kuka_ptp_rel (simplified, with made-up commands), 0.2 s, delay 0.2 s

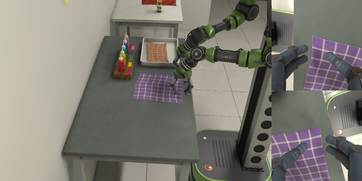R joints -36 -19 102 -34 -59 -120, 352 -90 66, 0 0 -100, -98 22 0, 35, tips 0 -27 146, 12 26 147, -12 25 146. L joints -23 -21 104 -23 -48 -144, 368 134 66, 0 0 -100, 100 6 0, 35, tips 0 27 146, 12 -25 147, -12 -25 147. Torso joints 752. Base. Camera 481 1519 1022, 7 -82 -57, -100 -9 0

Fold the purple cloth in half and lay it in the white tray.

R: PTP_REL {A1 -0.18, A2 0.64, A3 -2.33, A4 -0.82, A5 1.25, A6 1.44}
R: GRIP(35.8)
L: PTP_REL {A1 0.09, A2 0.56, A3 -2.20, A4 -0.73, A5 1.52, A6 0.95}
L: GRIP(35.0)
